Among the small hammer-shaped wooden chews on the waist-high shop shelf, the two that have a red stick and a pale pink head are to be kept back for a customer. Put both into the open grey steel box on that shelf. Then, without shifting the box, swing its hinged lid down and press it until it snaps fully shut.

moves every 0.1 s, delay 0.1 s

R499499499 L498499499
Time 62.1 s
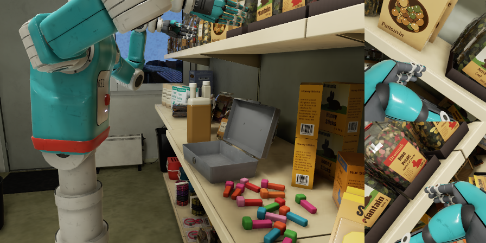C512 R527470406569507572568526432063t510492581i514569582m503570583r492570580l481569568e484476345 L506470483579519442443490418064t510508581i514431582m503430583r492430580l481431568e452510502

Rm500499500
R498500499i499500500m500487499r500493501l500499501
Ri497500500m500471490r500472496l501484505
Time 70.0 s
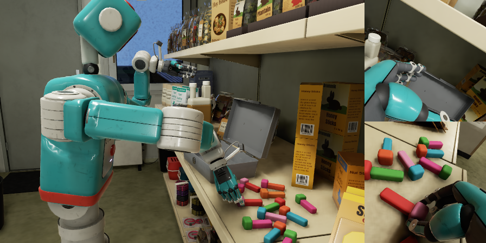C512 R536580403549586513501514401010t510517582i510545583m504529549r494526543l486526539e499529373 L506503483580519442443490418064t510508581i514431582m503430583r492430580l481431568e459545500

Rt502518493i503482493m500500498r500500498
Ri503481493m500500498r500500498l501500498
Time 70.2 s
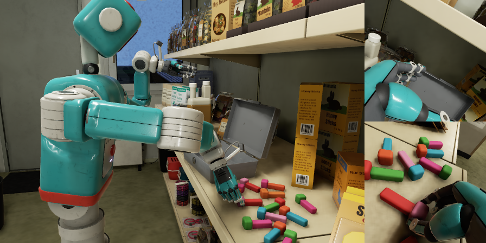C512 R537580403549586513501514401009t510518582i511545583m504529547r494526541l486526537e499529373 L506503483580519442443490418064t510508581i514431582m503430583r492430580l481431568e459545500

Rt502517494m500500498
Rm500500498r500500498
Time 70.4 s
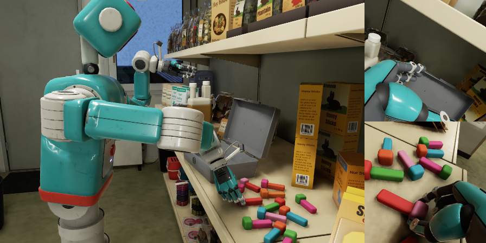C512 R537580403549586513501514401008t509519582i515545583m504529546r494526540l486526536e499529373 L506503483580519442443490418064t510508581i514431582m503430583r492430580l481431568e459545501

hold
Rt507517494m500500498r500500498l500500499
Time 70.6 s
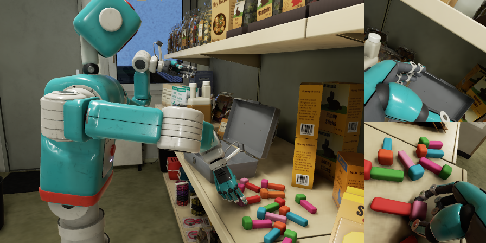C512 R536580403549586513501514401007t507519582i518543583m504529545r494526539l486526536e499529373 L506503483580519442443490418064t510508581i514431582m503430583r492430580l481431568e459545501

Rt508518494i495482492
Rt509518494i495481492m500500498r500501499
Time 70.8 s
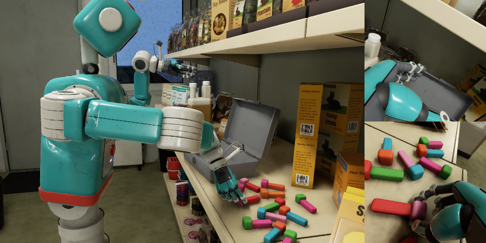C512 R537580403549586513501514401007t508519582i518543583m504529544r494526538l486526535e499529373 L506503483580519442443490418064t510508581i514431582m503430583r492430580l481431568e459545501

hold
R499497499t508519493i496481492m500500498l500501499
